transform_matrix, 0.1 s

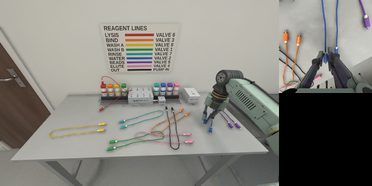R 669 -325 912, -6 4 -100, -52 -85 0, 13. Base. Head 6 36. Camera 243 9 1364, 81 8 -58, 10 -100 0
matrix: 0.852 -0.520 -0.056 0.669 -0.519 -0.854 0.037 -0.325 -0.067 -0.003 -0.998 0.912; gripper: 0.013
base: 0.000 0.000 0.000
head: 0.100 0.621

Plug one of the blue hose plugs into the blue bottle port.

matrix: 0.852 -0.520 -0.058 0.669 -0.518 -0.854 0.039 -0.325 -0.069 -0.003 -0.998 0.921; gripper: 0.000
head: 0.099 0.623
